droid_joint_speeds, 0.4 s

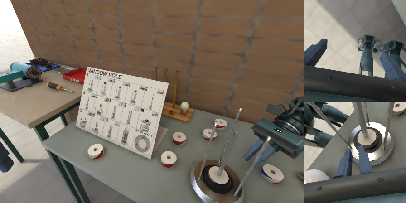R joints -37 104 17 98 -29 80 -103, 341 -334 125, -23 75 -62, 97 21 -11, 15. L joints 131 75 -108 125 -69 102 -130, 329 309 237, -1 0 -100, 0 -100 0, 110. Torso joints 261. Base. Head -8 32. Camera 118 -12 490, 84 -12 -53, -14 -99 0

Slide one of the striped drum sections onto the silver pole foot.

[0.33, 0.05, -0.19, 0.08, -0.41, -0.03, 0.39, 0.52, 0.00, 0.00, 0.00, 0.00, 0.00, 0.00, 0.00, 0.00, 0.000, 0.000, 0.000, 0.000, 0.00, 0.00]
